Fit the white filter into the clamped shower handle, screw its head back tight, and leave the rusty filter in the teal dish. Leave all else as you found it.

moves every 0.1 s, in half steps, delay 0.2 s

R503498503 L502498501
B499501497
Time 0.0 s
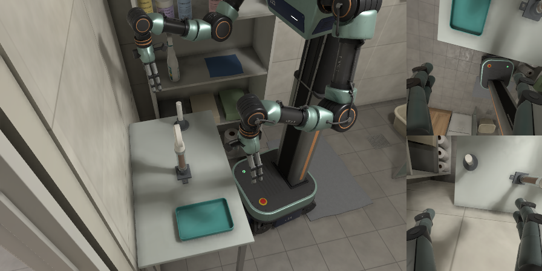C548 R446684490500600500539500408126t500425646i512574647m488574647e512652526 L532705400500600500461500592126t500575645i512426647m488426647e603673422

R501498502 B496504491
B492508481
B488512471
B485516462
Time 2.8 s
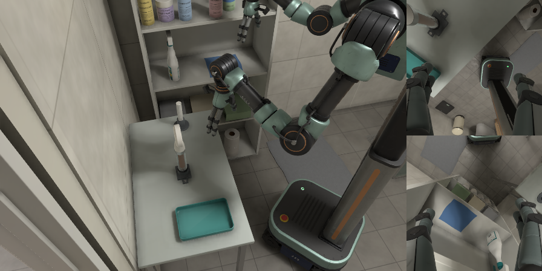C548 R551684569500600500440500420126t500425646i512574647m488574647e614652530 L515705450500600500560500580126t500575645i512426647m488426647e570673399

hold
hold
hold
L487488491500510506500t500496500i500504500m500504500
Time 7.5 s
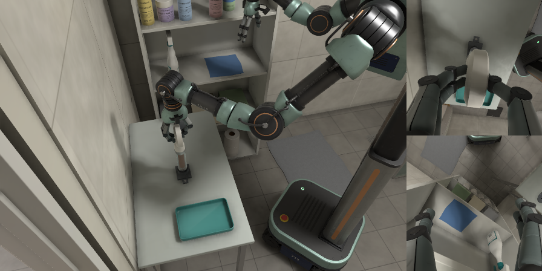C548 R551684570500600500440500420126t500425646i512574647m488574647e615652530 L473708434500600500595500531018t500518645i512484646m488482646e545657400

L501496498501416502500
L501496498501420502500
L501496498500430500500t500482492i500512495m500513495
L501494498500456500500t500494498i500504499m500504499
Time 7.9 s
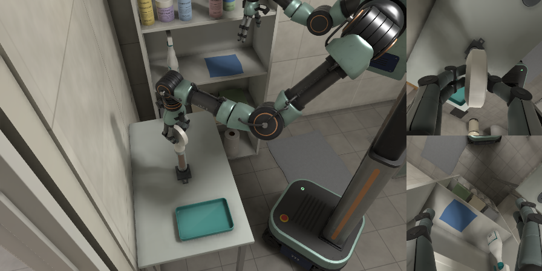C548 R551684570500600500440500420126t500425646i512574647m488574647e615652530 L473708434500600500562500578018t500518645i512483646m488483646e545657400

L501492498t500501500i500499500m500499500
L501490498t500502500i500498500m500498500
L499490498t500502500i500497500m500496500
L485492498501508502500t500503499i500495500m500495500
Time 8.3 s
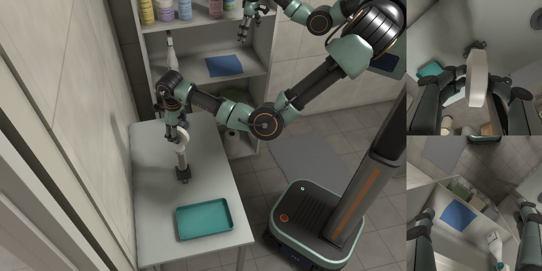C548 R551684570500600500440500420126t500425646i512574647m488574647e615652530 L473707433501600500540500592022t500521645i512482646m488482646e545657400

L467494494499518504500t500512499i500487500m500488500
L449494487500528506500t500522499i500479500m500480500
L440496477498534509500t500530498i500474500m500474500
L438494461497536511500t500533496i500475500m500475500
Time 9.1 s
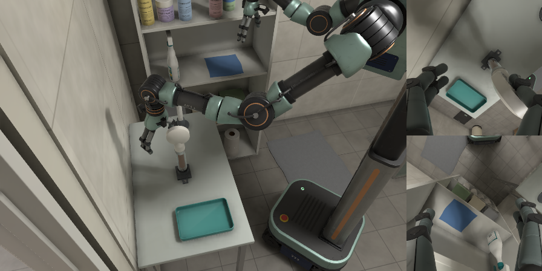C548 R550684570500600500440500420126t500425646i512574647m488574647e615652530 L456706425492600498568507573103t500568642i512448647m488448647e538650403

L557498480495538495500t500497501
L566500513498538494500t500496501
L559498540500538494500t500495501
L541500566503538495500t500494502
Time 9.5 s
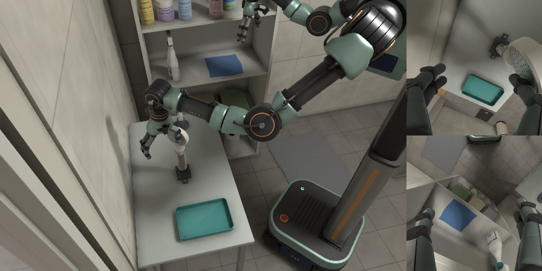C548 R550684569500600500440500420126t500425646i512574647m488574647e615652530 L461705418491599495584510553102t500565643i512446646m488446646e541652394

L519500578505538496500t500494502
L493498579506536500500t500495501
L470496571505536503500t500496501
L452494553504536507500
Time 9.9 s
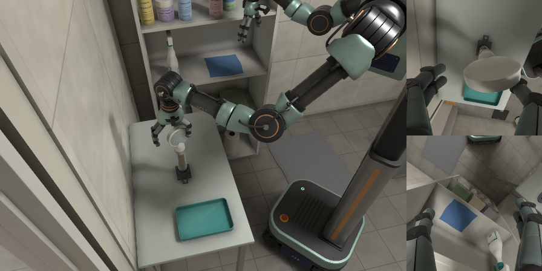C548 R551684570500600500440500420126t500425646i512574647m488574647e615652530 L468705431493600500596507528095t500558645i512446646m488446646e545656397

L444492532500536508500t500496501
L445492505496536509500
L453492482494536508500
L473494462491536507500t500496500
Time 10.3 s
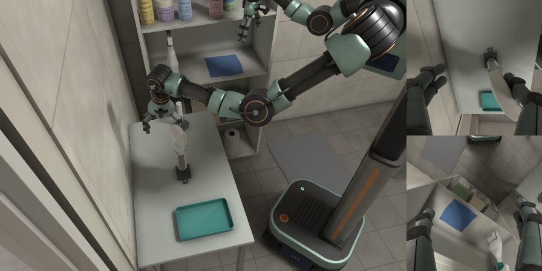C548 R551684570500600500440500420126t500425646i512574647m488574647e615652530 L457705441490599504599510502094t500557646i512446646m488446646e539652410

L497496451490536503500t500497500
L529500453491536498500
L553502465493536496500t500501499
L570502489496536495500t500503499
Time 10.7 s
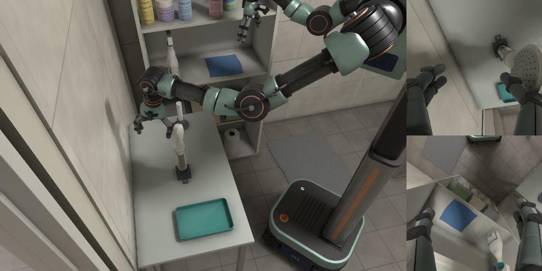C548 R551684570500600500440500420126t500425646i512574647m488574647e615652530 L452704434488599501596512476089t500552646i512446646m488446646e536648410

L577500516498538494500
L568498546502538493500t500504499
L553498566505536495500t500503500
L527496576506536498500t500503500
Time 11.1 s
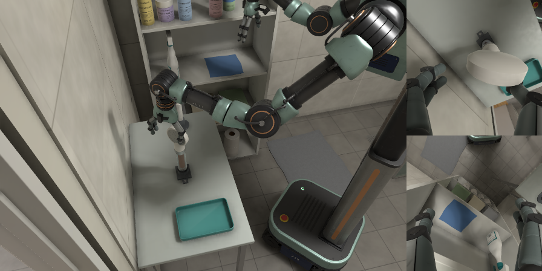C548 R551684569500600500440500420126t500425646i512574647m488574647e615652530 L466705433491600501587508451090t500553645i512446646m488446646e542655401

L504496576504536501500
L480492564504536505500
L465492545502536508500t500498500
L457494516500536508500
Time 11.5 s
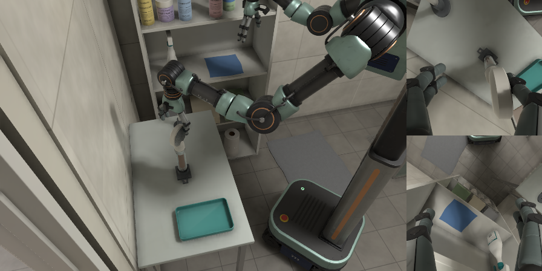C548 R551684570500600500440500420126t500425646i512574647m488574647e615652530 L469705448493600506571509430095t500559645i512446646m488446646e545658408

L458496491496536507500t500496501
L470498465494536508500
L490500447491536505500
L520502436490536501500
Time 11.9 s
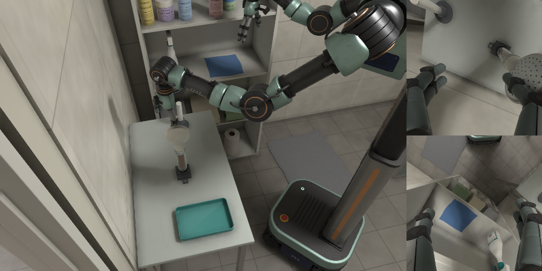C548 R551684570500600500440500420126t500425646i512574647m488574647e615652530 L462704452491599508553512416093t500556645i512446646m488446646e540654415

L547502444493536498500
L570502460495536495500
L581498484496536493500t500502499
L579498507498536492500
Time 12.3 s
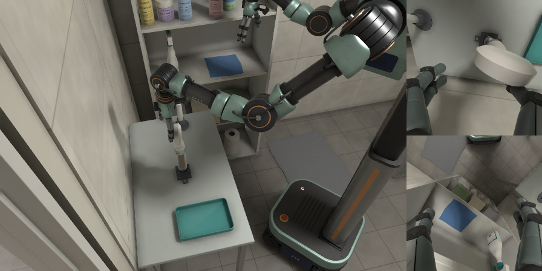C548 R550684569500600500440500420126t500425646i512574647m488574647e615652530 L465705440491600504526506404091t500554646i512446646m488446646e542655407

L561498517498536492500
L525502499496536495500
L491504475495536497500
L473504464496536499500
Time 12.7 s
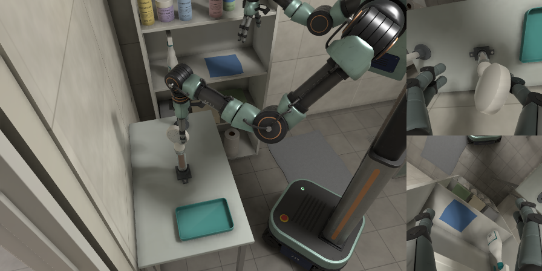C548 R551684569500600500440500420126t500425646i512574647m488574647e615652530 L478705441496600504503504400093t500556645i512446646m488446646e548660400

L475504468495536497500t500494500i500505500m500505500
L484502479498528499500t500487500i500512500m500513500
L496498493498518499500i500513500
Lt500491500i500512500m500513500
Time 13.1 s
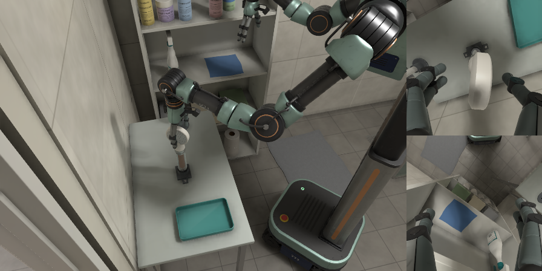C548 R551684569500600500440500420126t500425646i512574647m488574647e615652530 L474707434500600501474500403088t500553645i512448646m488448646e546658399

L504496501500502500500i500512500m500512500
Lt500496500i500512500m500512500
Lt500495500i500512500m500512500
Lt500489500i500512500m500512500
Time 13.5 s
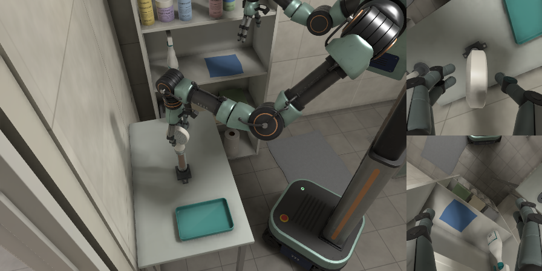C548 R551684570500600500440500420126t500425646i512574647m488574647e615652530 L473706434500600500469500405062t500543645i512463646m488464646e545657400

Lt500488500i500512500m500512500
L502496501t500488500i500512500m500512500
Lt500488500i500512500m500511500
Lt500489500i500505500m500505500
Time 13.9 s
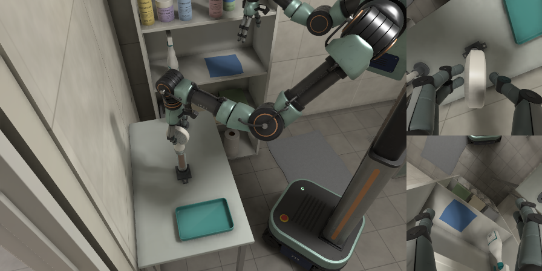C548 R551684569500600500440500420126t500425646i512574647m488574647e615652530 L473707434500600500469500405037t500532645i512477647m488477647e545657400

Lt500489500i500500499m500501500
Lt500499500i500503499m500502499
Lt500492496i500511496m500510496
Lt500484492i500519493m500518493
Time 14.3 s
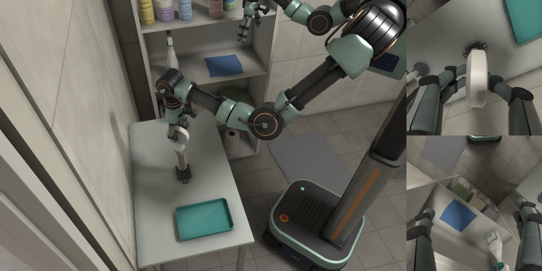C548 R551684570500600500440500420126t500425646i512574647m488574647e615652530 L473706434500600500469500405022t500521646i512482647m488483647e545657400

Lt500479489i500521491m500521491
Lt500479490i500520492m500519492
L503496497500488500500t500478490i500520492m500520492
L503496497500468500500
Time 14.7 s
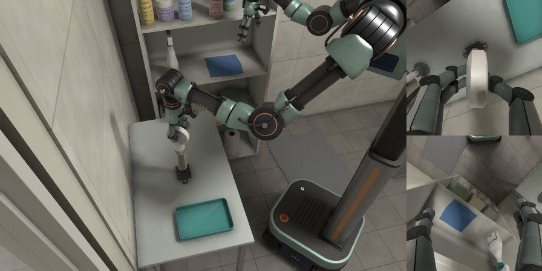C548 R551684570500600500440500420126t500425646i512574647m488574647e615652530 L473707434500600500469500405018t500520644i512485646m488485646e545657400

L501496498498444501500
L501496498498426501500
L501496498498412501500
L501496498500404500500
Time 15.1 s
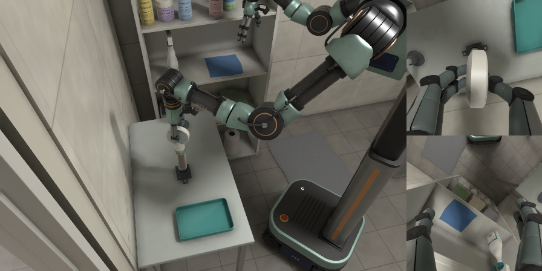C548 R551684570500600500440500420126t500425646i512574647m488574647e615652530 L473707434500600500496500400018t500520644i512485646m488485646e545657400

L503496497500396500500
L503496497498396501500
L503496497498398501500
L503496497498396501500
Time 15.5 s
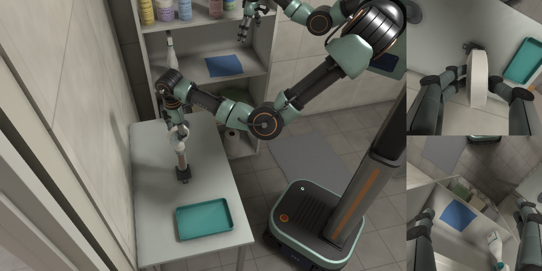C548 R551684570500600500440500420126t500425646i512574647m488574647e615652530 L473706434500600501553500415018t500520644i512485646m488485646e545657400

L503496497500396500500
L505496496500396500500
L505496496500398500500
L505496496500398500500
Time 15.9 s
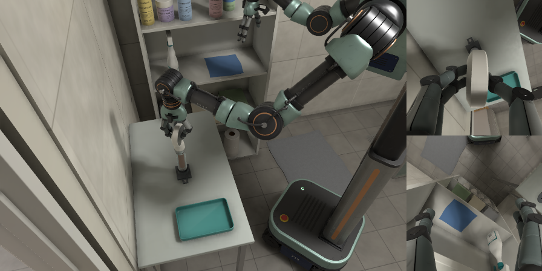C548 R551684570500600500440500420126t500425646i512574647m488574647e615652530 L472706434500600500598500481018t500520644i512485646m488485646e545657400

L506496498500402500500
L506496498500412500500
L504494501499436498500
L504490501
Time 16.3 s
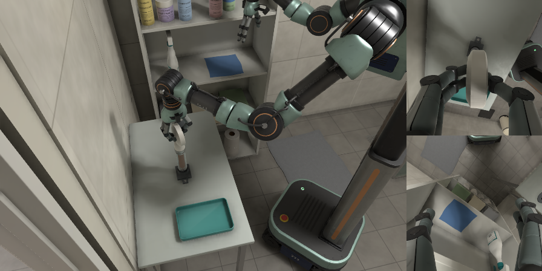C548 R551684569500600500440500420126t500425646i512574647m488574647e615652530 L472706433500600500587500550018t500520644i512485646m488485646e545657400

L504490501500492500500
hold
hold
hold
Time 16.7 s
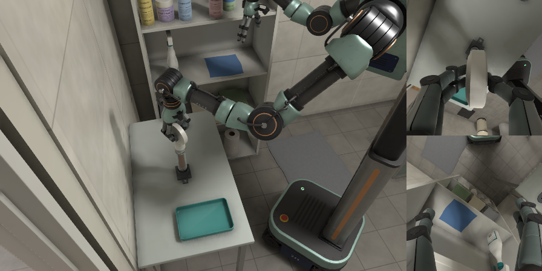C548 R551684570500600500440500420126t500425646i512574647m488574647e615652530 L473705433500600500574500567018t500520644i512485646m488485646e545657400

hold
hold
L502494501
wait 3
L502474499
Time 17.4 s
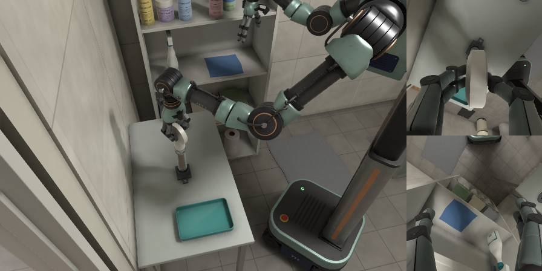C548 R551684570500600500440500420126t500425646i512574647m488574647e615652530 L473705433500600500575500567018t500520644i512485646m488485646e544656400

L500454500
L502442506502506501500
L507450517504514499500
L516468537508530500500
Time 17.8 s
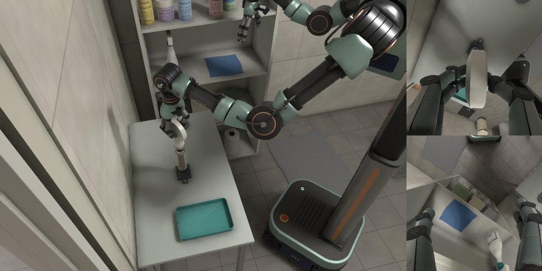C548 R551684570500600500440500420126t500425646i512574647m488574647e615652530 L472700433500600500575500566018t500520644i512485646m488485646e543655399

L524496558510546499500
L532534564509558502500
L531562560505562503500
L533582551499564502500
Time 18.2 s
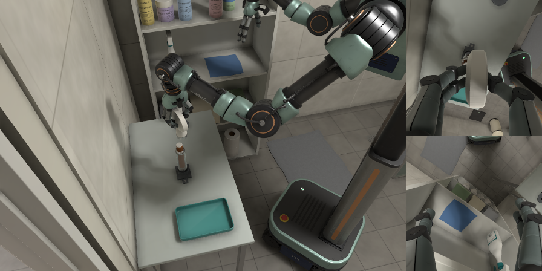C548 R551684569500600500440500420126t500425646i512574647m488574647e615652530 L474695440501600505586497550018t500520644i512485646m488485646e543655401

L531588543497564503500
L532594541497566505500
L533596543495566505500
L530592542496562507500
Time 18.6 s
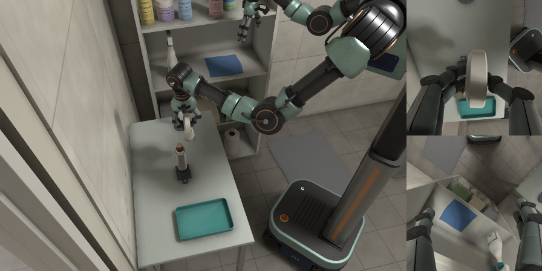C548 R551684570500600500440500420126t500425646i512574647m488574647e615652530 L481714453502600505600498501018t500520644i512485646m488485646e549662411

L527586538496556507500
L522572527497542505500
L517560518499530504500
L510544508501516504500
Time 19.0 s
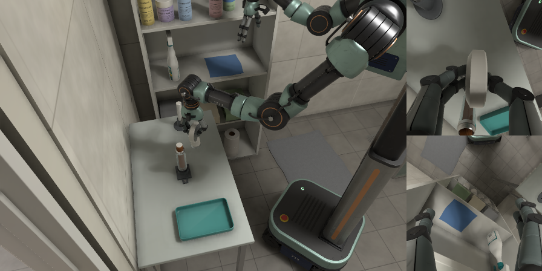C548 R551684570500600500440500420126t500425646i512574647m488574647e615652530 L486733461499600501592501460018t500520644i512485646m488485646e556667420

L507532502501506502500
L504526499
L502520499
L504512499
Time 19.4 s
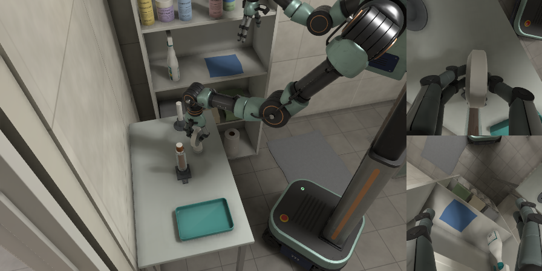C548 R551684570500600500440500420126t500425646i512574647m488574647e615652530 L488742462498600501587503451018t500520644i512485646m488485646e558668423

hold
hold
hold
L502496499
Lt500484494i500515494m500515494
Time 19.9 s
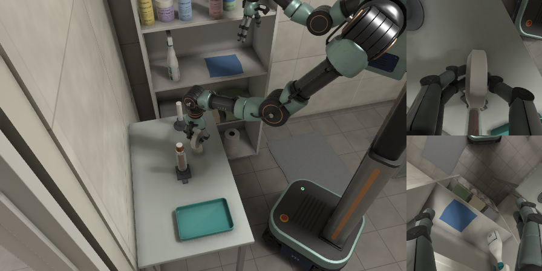C548 R551684570500600500440500420126t500425646i512574647m488574647e615652530 L488745462498600501587503451018t500520644i512485646m488485646e557667424

Lt500494498i500505498m500505498
L502494501t500501500i500499500m500499500
Lt500502500i500498500m500498500
L502490499t500503500i500497500m500497500
L504470499t500503500i500496500m500496500
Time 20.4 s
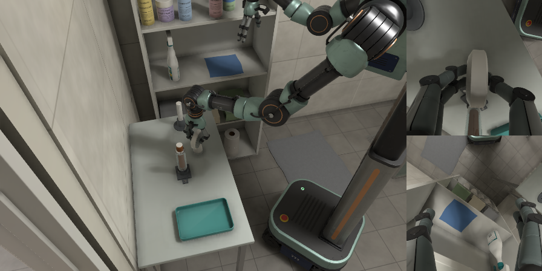C548 R551684570500600500440500420126t500425646i512574647m488574647e615652530 L488745463498600501587503451021t500522645i512484647m488484647e557667424

L504448499t500504500i500493500m500492500
L503430497498500501500t500508500i500489500m500488500
L500422494495502504500t500506501
L493426475484510511500i500493500
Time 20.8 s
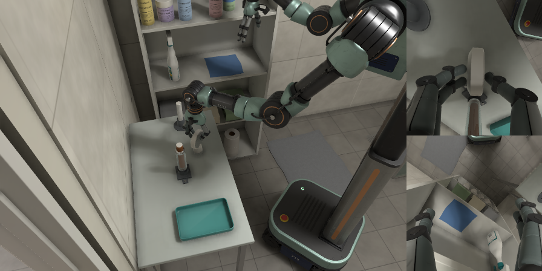C548 R551684570500600500440500420126t500425646i512574647m488574647e615652530 L488738463497600501587503451031t500526645i512478647m488479647e558668422

L485436452470518521500t500499501i500499500m500499500
L478440434458524530500t500498500
L476442426451526534500
L478448427453526534500
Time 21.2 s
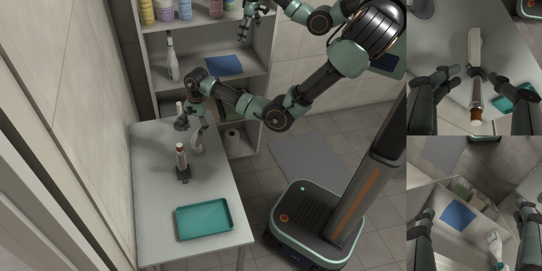C548 R551684570500600500440500420126t500425646i512574647m488574647e615652530 L485724455486598488582504443042t500530646i512471647m488471647e560669420

L480458435458522530500
L482484451472514520500
L482504464482508511500
L482522474491504505500
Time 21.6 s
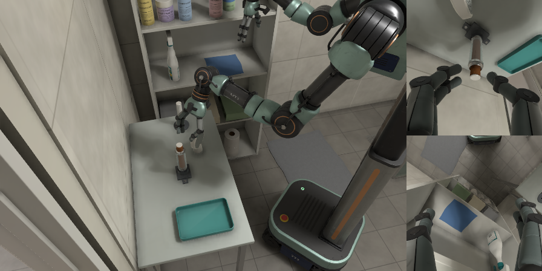C548 R551684570500600500440500420126t500425646i512574647m488574647e615652530 L480715442464587466571502430041t500529645i512472647m488472647e566673416

L485528481t500496500i500504500m500504500
L486528485t500495500i500505500m500505500
L489522489t500491500i500509500m500509500
L496514493t500488500i500512500m500512500
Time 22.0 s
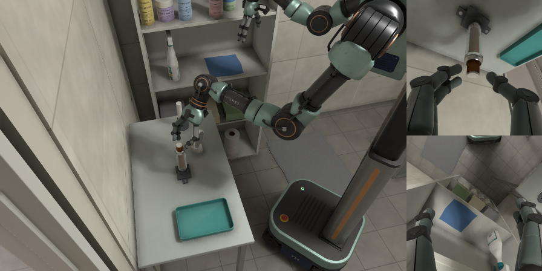C548 R551684570500600500440500420126t500425646i512574647m488574647e615652530 L475719436458582460568499427037t500528645i512474647m488473647e567673414

Lt500488500i500512500m500512500
Lt500496499i500503499m500503499
Lt500492496i500506497m500505497
L502498499t500487493i500510495m500509495
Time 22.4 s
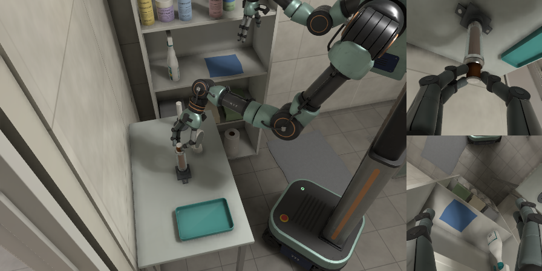C548 R551684570500600500440500420126t500425646i512574647m488574647e615652530 L474721434458582460568500427018t500518646i512483647m488483647e566673414

Lt500486494i500511496m500510496
Li500511496m500511497
hold
hold
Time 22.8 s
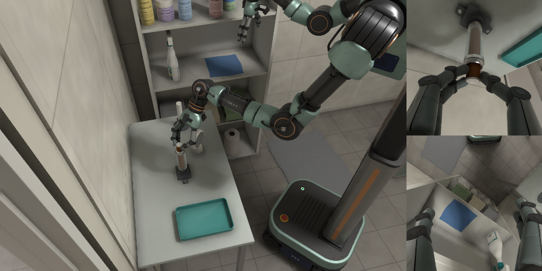C548 R551684570500600500440500420126t500425646i512574647m488574647e615652530 L474722434458582461568500427016t500516645i512483646m488483646e566673414

L504472499
L502444499
L502416499
L502400499
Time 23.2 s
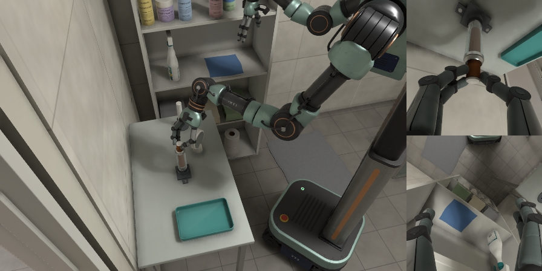C548 R551684570500600500440500420126t500425646i512574647m488574647e615652530 L474720434458582460568500427016t500516645i512484646m488484646e565673414

L502394499
L504402499498502501500
L507426494491508498500
L511452487484518494500
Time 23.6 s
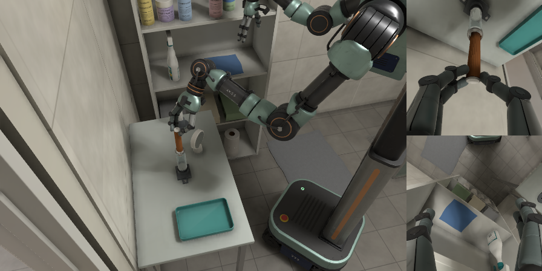C548 R551684570500600500440500420126t500425646i512574647m488574647e615652530 L474698434458582461568500427016t500516645i512484646m488484646e562671412

L518484474468536488500
L525512464456552483500
L530532459447560481500
L532540456445564480500
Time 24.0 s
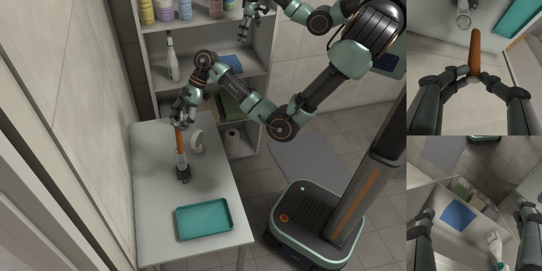C548 R551684570500600500440500420126t500425646i512574647m488574647e615652530 L476691431455578456552484416016t500516645i512484646m488484646e561670410

L533548456442566478500
L533550456442566478500
L533552456442566478500
L534556451440568477500
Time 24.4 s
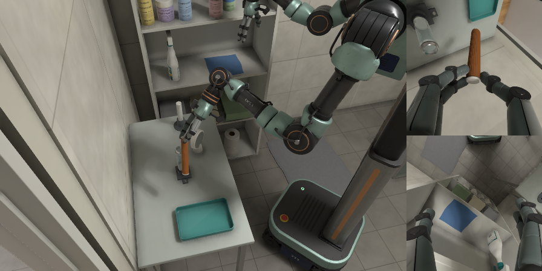C548 R551684570500600500440500420126t500425646i512574647m488574647e615652530 L482700421444567451507445417016t500516645i512484646m488484646e574675401

L536556451440568477500
L536554451440566479500
L535552453440564479500
L536554451438566478500
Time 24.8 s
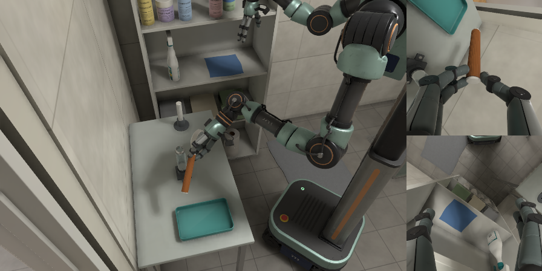C548 R551684570500600500440500420126t500425646i512574647m488574647e615652530 L488711412431557455463419454016t500516645i512484646m488484646e588675388

L536554451438568478500
L534554451440568477500
L535552453440566477500
L536552451438566478500
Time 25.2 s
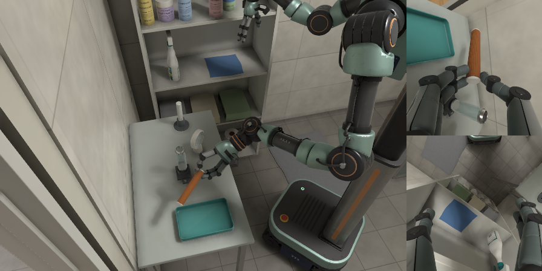C548 R551684570500600500440500420126t500425646i512574647m488574647e615652530 L495723402421551467442420515016t500516645i512484646m488484646e598670373

L536552451438566478500
L536552451440566477500
L534550451442564478500
L533548454443564480500
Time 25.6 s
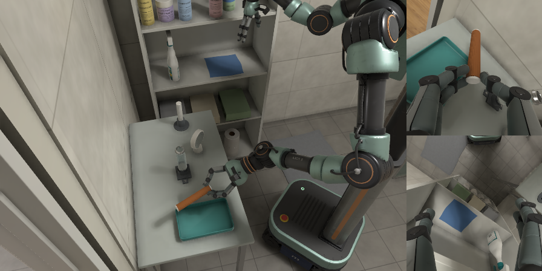C548 R551684570500600500440500420126t500425646i512574647m488574647e615652530 L501733394417553481449444566016t500516645i512484646m488484646e602661361

L528540459450556483500
L524534466458548484500
L518524476470536488500
L512514484479522493500
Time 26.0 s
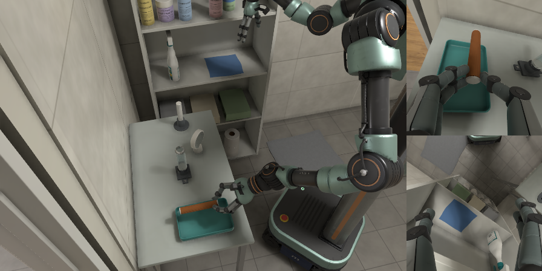C548 R551684569500600500440500420126t500425646i512574647m488574647e615652530 L508744383421561496486487598016t500516645i512484646m488484646e602654354

L510506491489512497500
L505500496
Li500509497m500511495
hold
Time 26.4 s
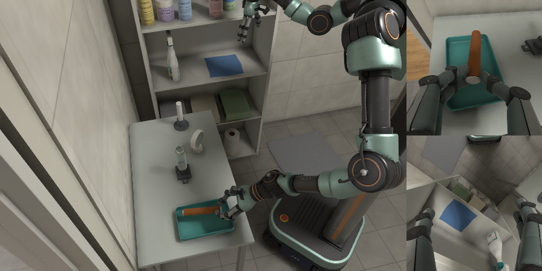C548 R551684570500600500440500420126t500425646i512574647m488574647e615652530 L510748381424565500500500600016t500516645i512484646m488484646e601652352

L502500501
L502518501500496500500
L502538501
L501544504500496500500
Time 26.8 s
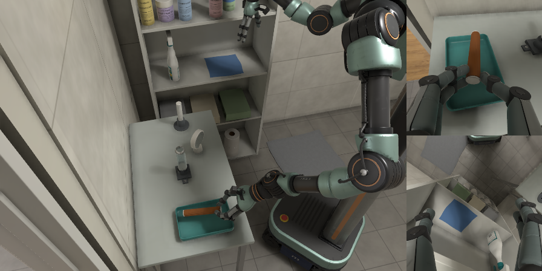C548 R551684570500600500440500420126t500425646i512574647m488574647e615652530 L510748381424565500500500600016t500516645i512484646m488484646e601652352

L503538503
L502532501
L503526497
L502514499
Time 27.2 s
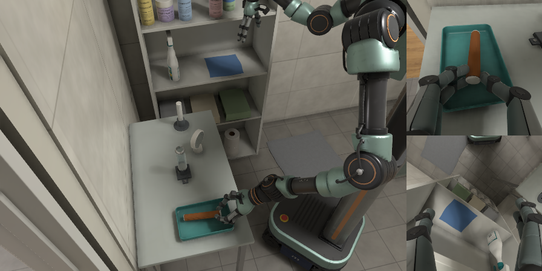C548 R551684570500600500440500420126t500425646i512574647m488574647e615652530 L510756381424565498497500600016t500516645i512484646m488484646e602659359

hold
hold
hold
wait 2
L501500498
